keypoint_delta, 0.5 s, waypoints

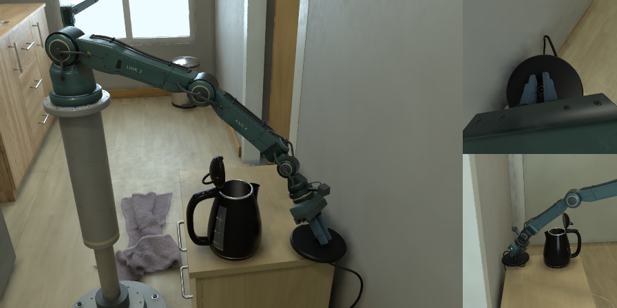R 260 757 918, 46 79 -41, -59 -8 -81, 13. Camera 793, 0 48 88, 100 -1 0

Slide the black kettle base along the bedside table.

R491499505497502500496502501
